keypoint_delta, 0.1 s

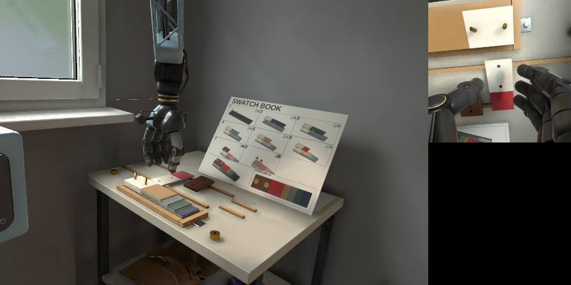R -125 287 869, 0 100 -1, -64 1 76, 52, tips 0 -39 175, 30 37 178, 0 37 178, -30 37 178. Camera 1158, 2 24 97, 100 -9 0

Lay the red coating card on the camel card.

R504510506502500510495500491t500499500i500500500m500500500r500500500
